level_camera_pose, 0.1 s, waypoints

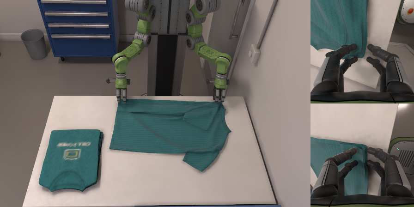R -167 1305 1180, 1 94 -34, -2 34 94, 23, tips 18 -20 147, 18 20 147, -18 19 147, -18 -19 147. L 429 1304 1194, 1 94 -34, -2 34 94, 23, tips 19 19 147, 18 -20 147, -18 -19 147, -18 20 147. Base. Camera 1336, 2 75 66, 100 -3 0
R458826545501594466498534594023t500500500i500500500m500500500r500500500 L607826549501594466498534594023t500500500i500500500m500500500r500500500 B500500500

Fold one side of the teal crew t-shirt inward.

R458826546501595468498532595033t500494500i500506500m500507500r500493500 L607826549501594466498534594033t500506500i500494500m500493500r500506500
